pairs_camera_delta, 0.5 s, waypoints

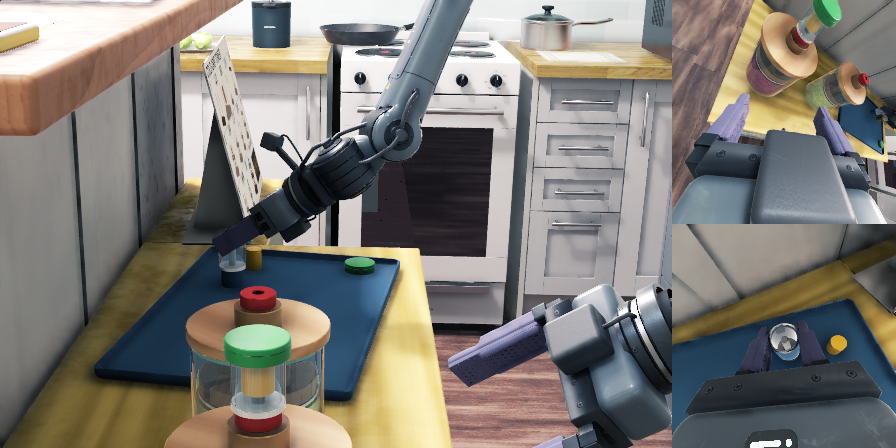R -152 22 1443, -79 47 38, 28 -28 92, 38. L 101 139 695, -79 47 39, -2 -66 75, 94. Base. Camera 516, 1 -96 -29

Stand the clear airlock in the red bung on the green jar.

R: position x=+2 y=-32 z=-17 rotation rx=+0.0 ry=-0.3 rz=+0.1 grip=-4 | base forward=+0 left=+0 turn_left=+0.0
